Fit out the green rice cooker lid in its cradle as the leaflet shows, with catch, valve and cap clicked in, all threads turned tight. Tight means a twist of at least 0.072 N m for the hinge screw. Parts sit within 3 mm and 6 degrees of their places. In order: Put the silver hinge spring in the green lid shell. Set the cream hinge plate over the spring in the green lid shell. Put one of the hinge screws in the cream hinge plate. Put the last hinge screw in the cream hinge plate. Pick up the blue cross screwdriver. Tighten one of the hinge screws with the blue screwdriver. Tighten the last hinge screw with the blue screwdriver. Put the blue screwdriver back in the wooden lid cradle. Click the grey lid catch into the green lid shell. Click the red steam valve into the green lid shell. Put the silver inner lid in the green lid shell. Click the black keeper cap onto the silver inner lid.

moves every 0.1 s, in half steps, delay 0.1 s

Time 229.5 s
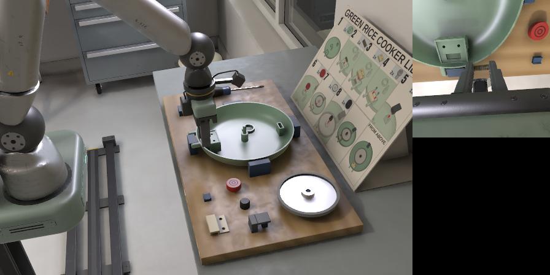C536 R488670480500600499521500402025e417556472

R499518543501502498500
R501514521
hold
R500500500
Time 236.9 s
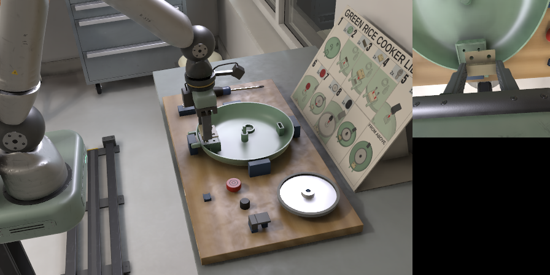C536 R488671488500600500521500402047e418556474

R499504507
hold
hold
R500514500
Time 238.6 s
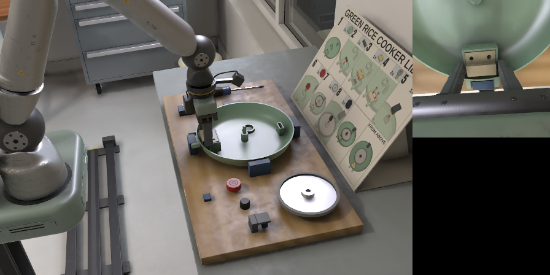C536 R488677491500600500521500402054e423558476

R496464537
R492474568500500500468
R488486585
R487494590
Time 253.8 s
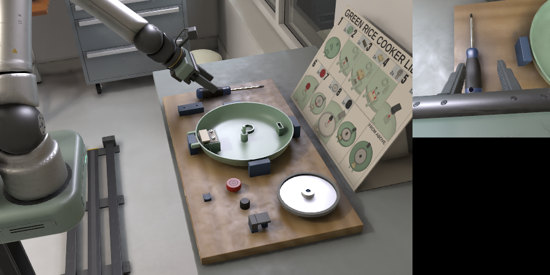C536 R493674549569571514520500402052e386572528

R500518513
hold
hold
R500502500
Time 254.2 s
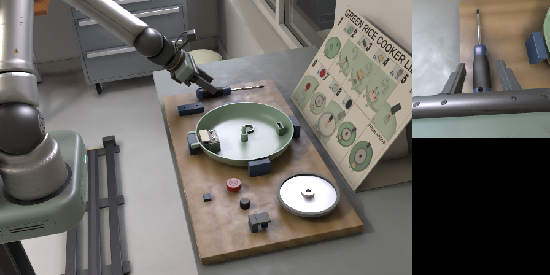C536 R493677552569571514519500402052e384577534

R500504500
R500514500e490524523
R500524500e488536534
R499530502e492536532
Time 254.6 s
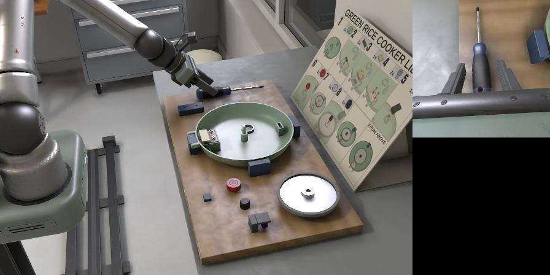C536 R493680552569571514520500402052e383579536

R501526498e494530526
R500514500e497518513
Re500504503
hold
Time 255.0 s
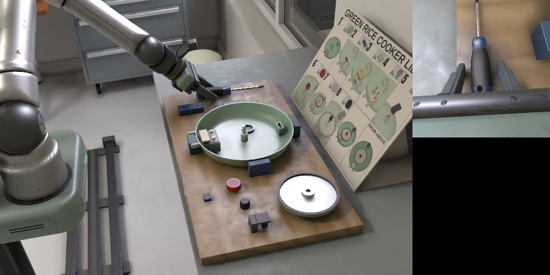C536 R493684552569571514519500402052e381586541

R500500500500500500474
hold
hold
hold
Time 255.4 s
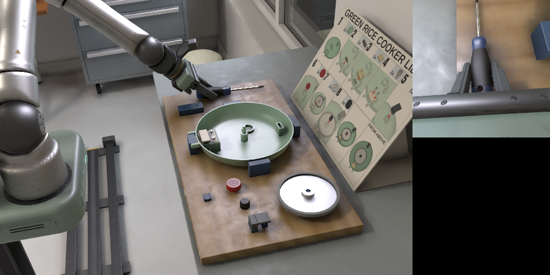C536 R493684552569571514520500402032e382586541

hold
R500500500500500500491
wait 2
R480496497
R455492492
R433492490
R426498490
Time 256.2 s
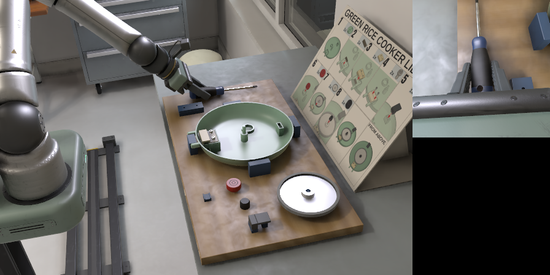C536 R486683551569571514520500402032e377584540

R433504490
R448508492
R473506496
R491502498500498500510
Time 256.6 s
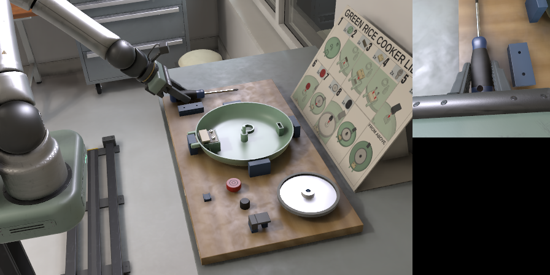C536 R473684549569571514520500402032e363584537

R501500498500498500508
R500500500
hold
hold
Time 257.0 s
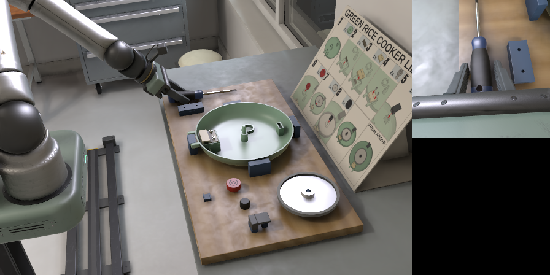C536 R472684549569571514520500402040e362584537

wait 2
Re512488492
Re521478486
Re521478486
Re518480487
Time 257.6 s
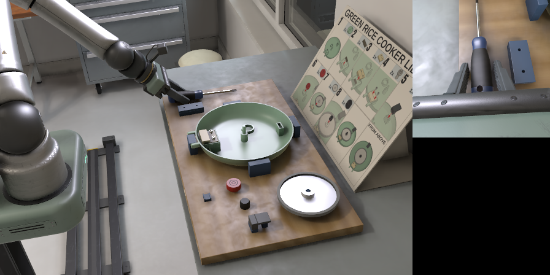C536 R472684549569571514520500402040e364582535

Re518482487
Re517484488
Re516486490
Re516486490
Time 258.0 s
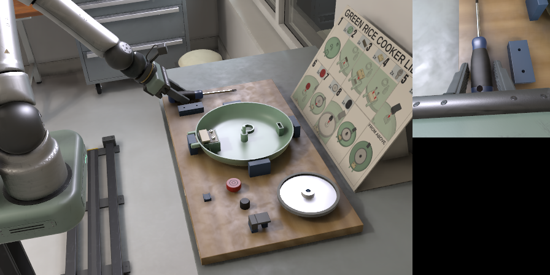C536 R472684549569571514520500402040e368578533

Re517486488
Re517486488
Re517486488
R502500501501500493500e503500500
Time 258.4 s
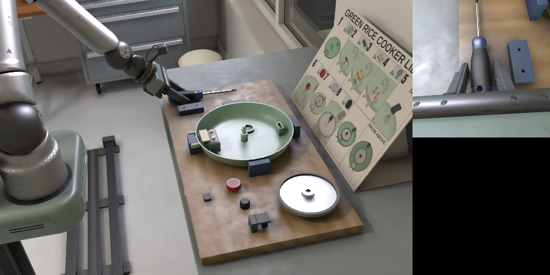C536 R472684549569571514520500402040e372575530

R502500501504500485500e481520518
R502500501506500477500
R503500500506500469500
R504498501506500464500e447572550
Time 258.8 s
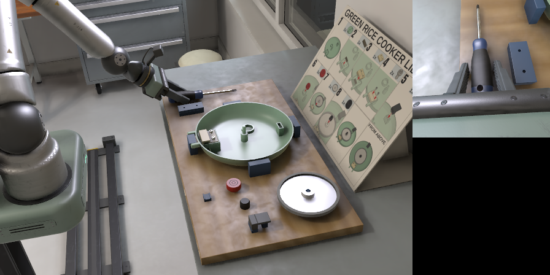C536 R473684549576563516520500402040e368579534

R504496501507500462500e462568544
R504498501509500463500e476564540
R504498501509498463500e486564537
R503498500507500462500e494566536
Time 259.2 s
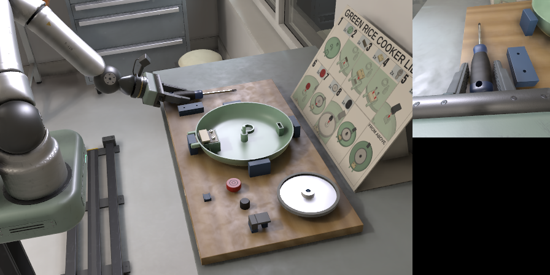C536 R474683549590538519520500402040e360594544

R503498500506500464500e493570535
R503500500506500469500e491568531
R502500501506500477500
R500498500503500487500
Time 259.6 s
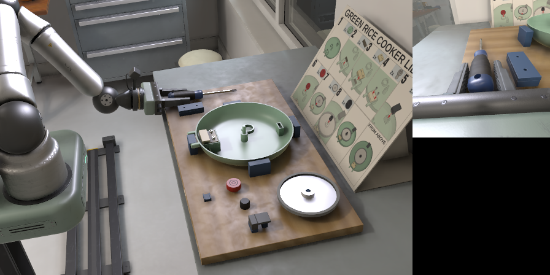C536 R474683549597512521521500402040e358609551

R500500500501500496500
hold
R500500500500500500460
hold
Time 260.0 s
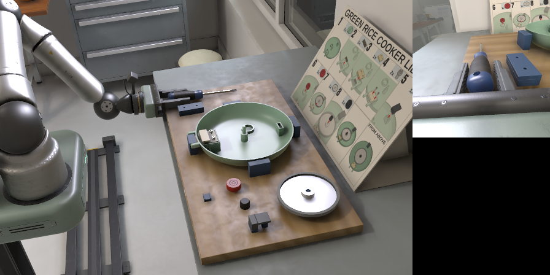C536 R474683549598506521521500402040e357614553

hold
hold
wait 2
R505478504498500509500
R512454504495500519500
